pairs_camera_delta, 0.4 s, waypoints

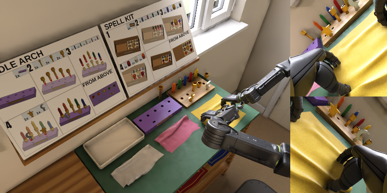R 494 68 1436, 0 69 72, -65 -55 52, 54, tips 13 5 104, 17 70 105, 4 72 105, -11 69 102, -24 71 91. L 368 145 1361, 0 69 72, 65 55 -52, 55, tips 13 -4 104, 18 -72 105, 4 -72 105, -11 -70 102, -23 -71 92. Base. Camera 1091, 0 -70 -72

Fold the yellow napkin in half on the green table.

R: position x=+0 y=+2 z=+2 rotation rx=-0.2 ry=+0.2 rz=-0.2 grip=-31 thumb thumb_x=+0 thumb_y=+8 thumb_z=+0 index index_x=+0 index_y=-4 index_z=+0 middle middle_x=+0 middle_y=-6 middle_z=+0 ring ring_x=+0 ring_y=-2 ring_z=+0 little little_x=+1 little_y=-2 little_z=+0 | L: position x=+0 y=+2 z=+2 rotation rx=-0.3 ry=+0.1 rz=-0.2 grip=-55 thumb thumb_x=+4 thumb_y=-48 thumb_z=-15 index index_x=-1 index_y=+29 index_z=-6 middle middle_x=+0 middle_y=+19 middle_z=-3 ring ring_x=+0 ring_y=+10 ring_z=+0 little little_x=+0 little_y=+9 little_z=+0 | base forward=+0 left=+0 turn_left=+0.0
